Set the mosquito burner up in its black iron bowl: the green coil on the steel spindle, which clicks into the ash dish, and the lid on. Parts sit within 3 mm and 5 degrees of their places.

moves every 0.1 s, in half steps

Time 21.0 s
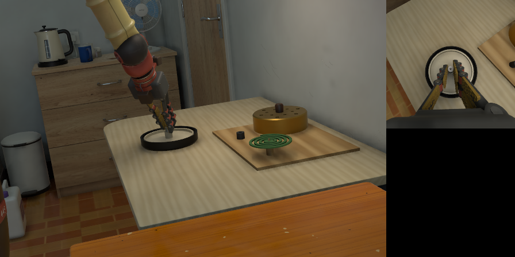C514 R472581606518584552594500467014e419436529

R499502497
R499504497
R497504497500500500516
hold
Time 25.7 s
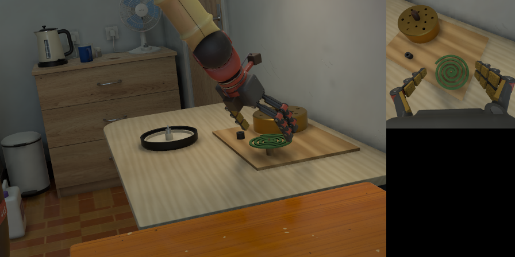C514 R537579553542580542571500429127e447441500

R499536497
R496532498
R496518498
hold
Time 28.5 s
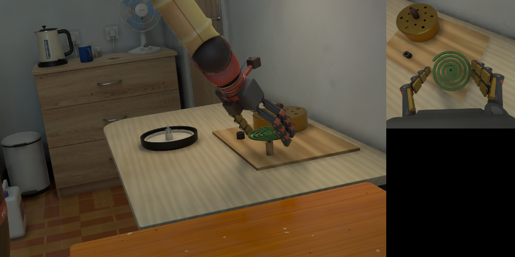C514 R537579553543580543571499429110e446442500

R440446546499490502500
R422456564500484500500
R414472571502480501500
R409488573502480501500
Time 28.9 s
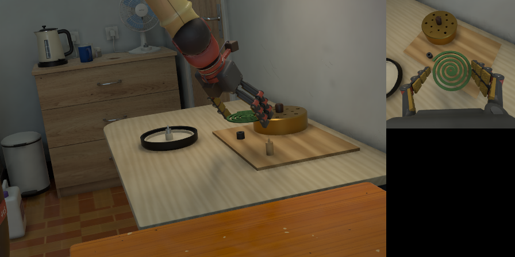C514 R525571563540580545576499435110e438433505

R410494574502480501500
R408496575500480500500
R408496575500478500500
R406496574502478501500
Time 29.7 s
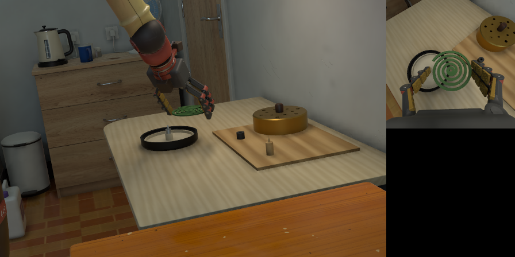C514 R487571595525580554591499459109e423431519

R419516565502484501500
R434526550502490501500
R453532536500494500500
R472528518
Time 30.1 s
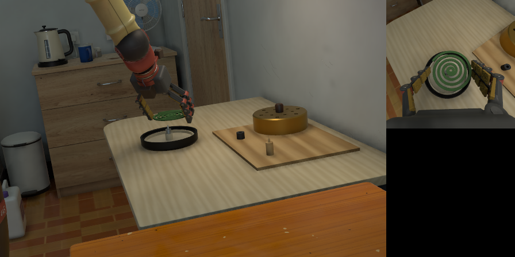C514 R475576606520580556594500466109e418435525

R486522507
R494512499
R497506497
R498500499
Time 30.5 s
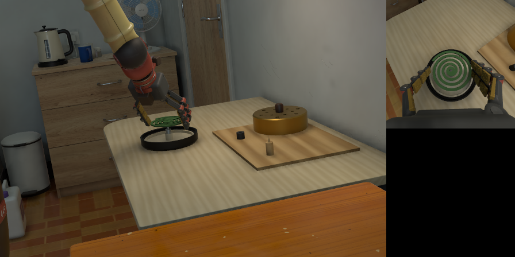C514 R472580608520580556594500467109e418438526

hold
hold
hold
hold
R497500497
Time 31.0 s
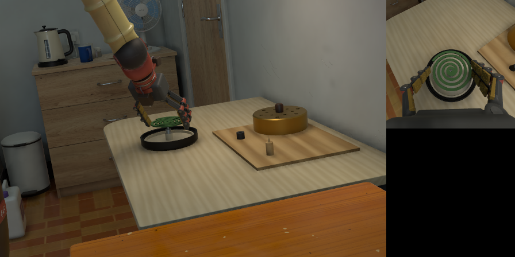C514 R472581608520580556594500467109e418439527

R497504497
R497510497
R497512497
R497512497
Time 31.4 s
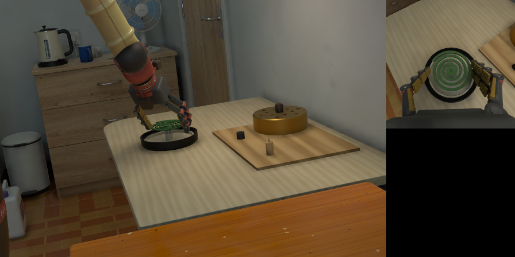C514 R472584608520580556594500467109e418441527

R498510499
R498508499
R497506497
hold
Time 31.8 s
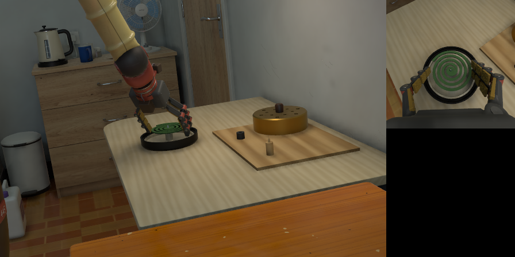C514 R472585608520580557594500467110e418443527

R497500497
hold
hold
R497500497500500500514
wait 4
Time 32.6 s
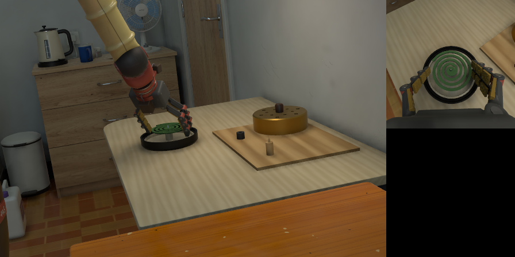C514 R472586608520580557594500467110e418443527

R498496499
hold
hold
hold
hold
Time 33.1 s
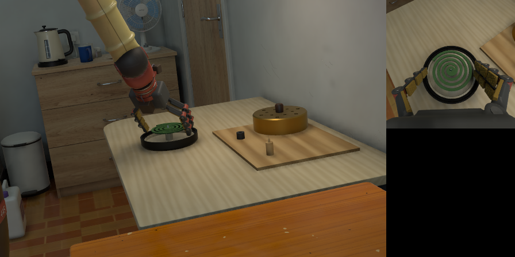C514 R472586608520580557594500467124e418443527

R499484497
R499470497
R501444498
R503424499500500500460
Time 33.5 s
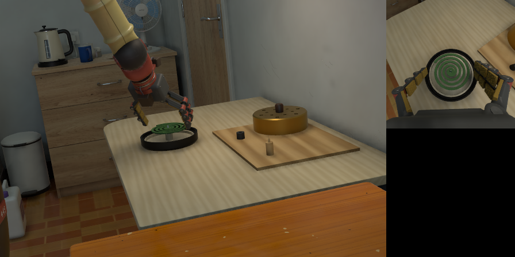C514 R472579608520580557594500467124e417439526

R520402500500504500460
R538396499500506500460
R565408500500508500500
R588430499500510500500
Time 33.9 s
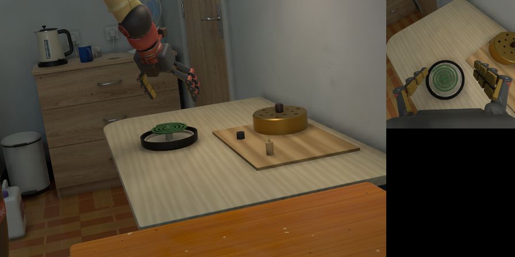C514 R479562608522580556593499464122e418425524

R605454500502512501460
R612472499503512499460
R615486498501510498460
R617490497501510498460
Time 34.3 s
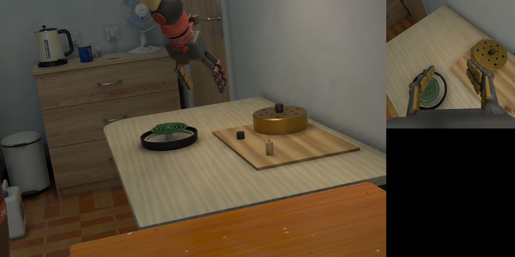C514 R505556608526580554590500456085e428425524

R619492498501512498460
R616494499503512499460
R616496499503512499468
R615500498502512496500
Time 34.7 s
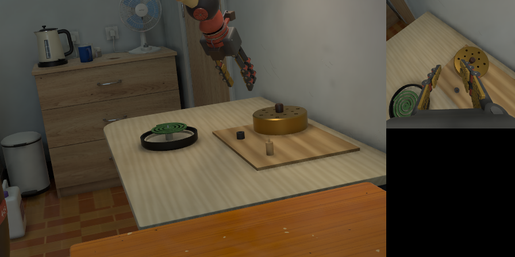C514 R529556608530580552586501449049e439434524

R612506499502512496500
R603516500502510496500
R581526499
R557532499
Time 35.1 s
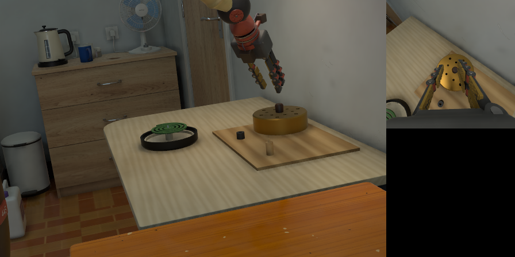C514 R548561609533579551583500445039e448450524

R529528500
R510518498
R498508499
hold
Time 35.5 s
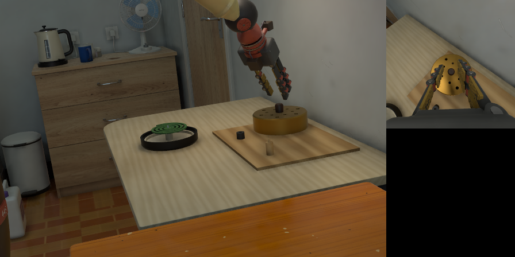C514 R551565609534579551583500445039e451457524

R496496498
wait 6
R497494497
hold
hold
hold
R495506496
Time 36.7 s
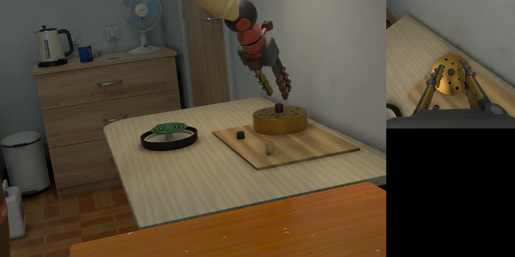C514 R551565609534579551583499445040e451456524

R496516494
R496530494
R498534495
R495530496
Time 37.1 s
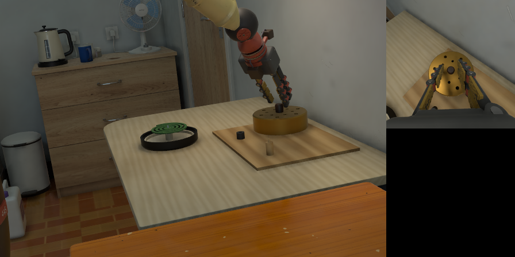C514 R551571608534579551583499445039e452460525

R495520496
R497504497
hold
hold
R496496498500500500461
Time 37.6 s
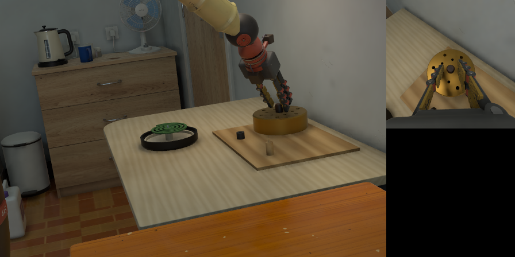C514 R551574608534579551583499445040e452462525

hold
hold
hold
hold
hold
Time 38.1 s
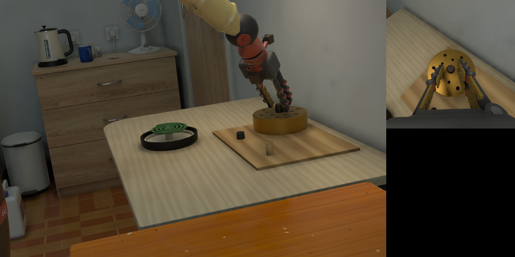C514 R551574608534579551583499445039e452463525

hold
hold
hold
hold
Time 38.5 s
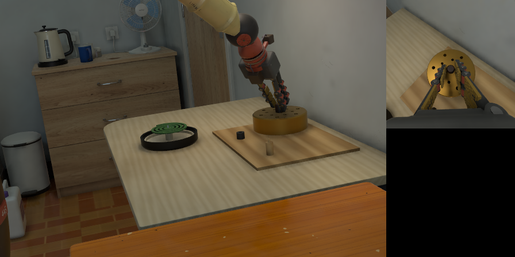C514 R551574608534579551583499445023e452463525

hold
hold
hold
hold
